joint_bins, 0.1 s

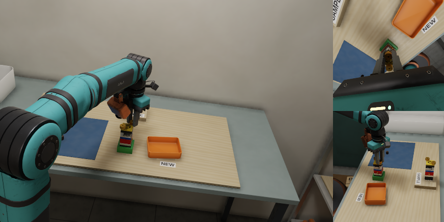R joints 5 -2 102 0 79 -161, 637 -49 955, 0 0 -100, -40 -92 0, 20. Camera -322 -348 1652, 83 15 -53, 26 -96 13

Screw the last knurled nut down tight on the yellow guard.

128 128 128 128 128 128 0
